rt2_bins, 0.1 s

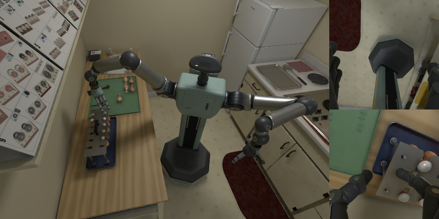R 200 -691 197, 4 4 -100, 64 76 5, 34, tips 0 -27 145, 23 102 129, 0 25 146, -23 103 129. L 354 340 131, 0 0 -100, 48 -88 -1, 126, tips 0 76 145, 23 -74 147, 0 -74 147, -23 -74 147. Base. Camera 953 -29 1106, -66 -16 -74, -24 97 1

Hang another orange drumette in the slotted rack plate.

0 110 128 128 128 128 147 186 128 128 128 128 128 128 128 128 128 128 128 128 128 128 128 128 128 128 0 128 128 128 128 128 128 128 128 128 128 128 128 128 128 128
